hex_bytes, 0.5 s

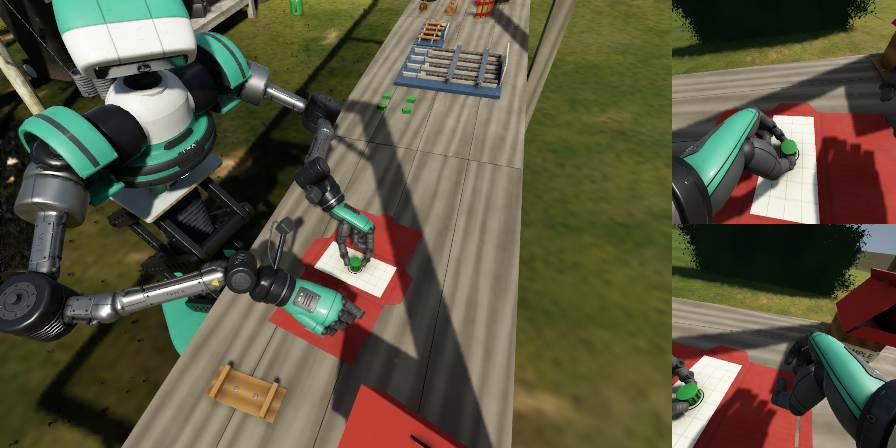R -4 651 376, 41 86 29, 80 -19 -57, 11, tips 17 28 106, 18 66 107, 6 43 74, -9 40 66, -21 39 59. L 21 694 522, -5 86 -50, -100 -1 9, 11, tips 15 -29 125, 15 -64 125, 7 -45 63, -10 -43 56, -22 -42 51. Base. Camera 1537, -3 74 68, 100 3 0

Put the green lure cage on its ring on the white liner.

800800800800800800E048008008008008008008008008008008008008008008008008008008008008006627ECA488287DA58A81880081A85E802820861807819842800800800
